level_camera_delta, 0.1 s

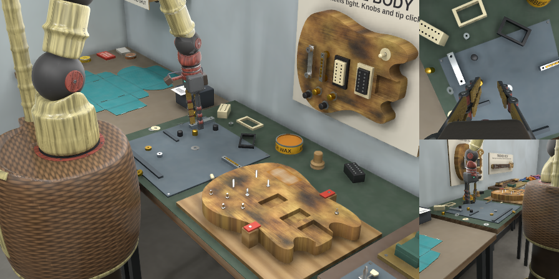R -57 800 1621, 8 100 1, 31 -1 -95, 42. Base. Camera 1695, -1 47 88, 100 2 0

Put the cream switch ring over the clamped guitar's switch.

R444505532500500504500
